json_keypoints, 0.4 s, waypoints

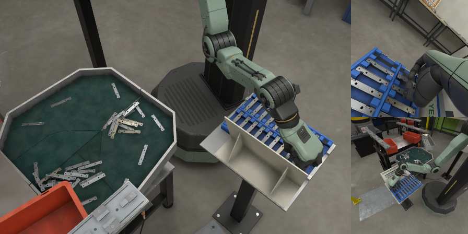R 74 657 103, -1 2 -100, -30 95 2, 0, tips 22 42 129, 25 68 130, 8 54 76, -14 52 68. Base. Camera 620 923 1010, -26 -52 -81, -89 45 -1
{"arm": {"points": [75.4, 654.3, 222.8, 77.0, 647.4, 102.6, 71.1, 666.5, 103.1], "thumb": [22.4, 42.2, 128.7], "index": [25.0, 67.9, 130.4], "middle": [7.9, 53.7, 76.0], "ring": [-13.6, 52.0, 67.5]}, "base": [0.0, 0.0, 0.000]}

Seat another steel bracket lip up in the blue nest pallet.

{"arm": {"points": [77.2, 655.4, 219.7, 78.5, 649.5, 99.5, 72.6, 668.6, 100.1], "thumb": [23.3, 47.5, 126.0], "index": [25.8, 63.0, 128.0], "middle": [7.9, 52.9, 76.5], "ring": [-13.6, 52.1, 67.5]}, "base": [0.0, -0.1, 0.000]}
